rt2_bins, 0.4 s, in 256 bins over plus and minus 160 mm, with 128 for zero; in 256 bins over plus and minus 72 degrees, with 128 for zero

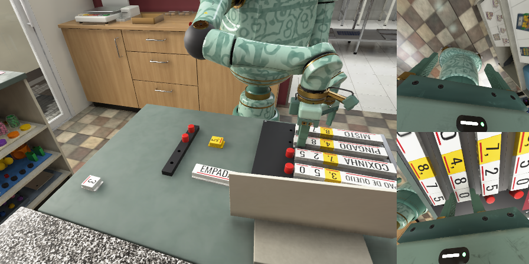R 512 -245 897, 0 0 -100, 72 -70 0, 33. L 345 44 734, 0 0 -100, 0 -100 0, 110. Base. Camera 880 -706 1312, -75 31 -58, 42 91 -6

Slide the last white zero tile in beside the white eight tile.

0 129 129 128 128 128 128 140 128 128 128 128 128 128 0 128 128 128
